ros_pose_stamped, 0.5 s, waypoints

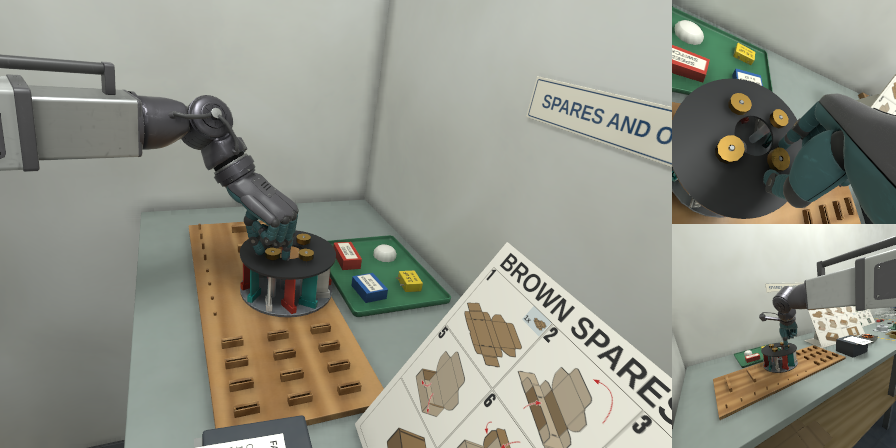R 710 -1 959, -1 0 -100, 72 -70 -1, 11, tips 15 25 122, 15 70 123, 7 32 75, -8 28 68, -17 30 58. Base. Camera 439 -605 1335, 49 76 -43, 86 -50 9
pose: {position: {x: 0.7097, y: -0.0007, z: 0.9594}, orientation: {x: -0.921, y: -0.389, z: 0.006, w: 0.002}}
gripper: {position: 0.0111}
thumb: {thumb_x: 0.0154, thumb_y: 0.0252, thumb_z: 0.1221}
index: {index_x: 0.0154, index_y: 0.0703, index_z: 0.1231}
middle: {middle_x: 0.0068, middle_y: 0.0324, middle_z: 0.0746}
ring: {ring_x: -0.0079, ring_y: 0.0278, ring_z: 0.0680}
little: {little_x: -0.0165, little_y: 0.0302, little_z: 0.0582}
base: {forward: 0.0000, left: 0.0000, turn_left: 0.000}

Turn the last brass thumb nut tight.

pose: {position: {x: 0.7101, y: -0.0015, z: 0.9603}, orientation: {x: -0.585, y: -0.811, z: 0.000, w: 0.003}}
gripper: {position: 0.0061}
thumb: {thumb_x: 0.0154, thumb_y: 0.0294, thumb_z: 0.1221}
index: {index_x: 0.0154, index_y: 0.0659, index_z: 0.1231}
middle: {middle_x: 0.0059, middle_y: 0.0364, middle_z: 0.0864}
ring: {ring_x: -0.0089, ring_y: 0.0308, ring_z: 0.0778}
little: {little_x: -0.0179, little_y: 0.0320, little_z: 0.0710}
base: {forward: 0.0003, left: 0.0000, turn_left: 0.000}
